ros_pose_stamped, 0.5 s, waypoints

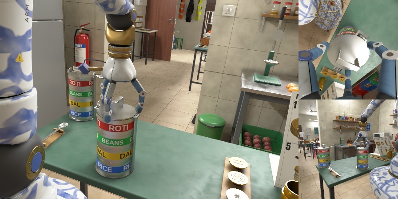R 410 8 199, 0 0 -100, 100 9 0, 104, tips 0 -61 147, 53 29 146, -51 28 146. Base. Camera -127 -288 474, 87 33 -37, 39 -92 9
pose: {position: {x: 0.4101, y: 0.0080, z: 0.1985}, orientation: {x: 0.673, y: 0.739, z: 0.000, w: 0.002}}
gripper: {position: 0.1036}
thumb: {thumb_x: 0.0000, thumb_y: -0.0609, thumb_z: 0.1469}
index: {index_x: 0.0527, index_y: 0.0290, index_z: 0.1465}
middle: {middle_x: -0.0510, middle_y: 0.0282, middle_z: 0.1463}
base: {forward: 0.0000, left: 0.0000, turn_left: 0.000}

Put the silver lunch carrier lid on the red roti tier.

pose: {position: {x: 0.4103, y: 0.0082, z: 0.1956}, orientation: {x: 0.673, y: 0.740, z: 0.000, w: 0.002}}
gripper: {position: 0.1150}
thumb: {thumb_x: 0.0000, thumb_y: -0.0686, thumb_z: 0.1467}
index: {index_x: 0.0589, index_y: 0.0324, index_z: 0.1464}
middle: {middle_x: -0.0578, middle_y: 0.0322, middle_z: 0.1465}
base: {forward: -0.0001, left: 0.0000, turn_left: 0.000}
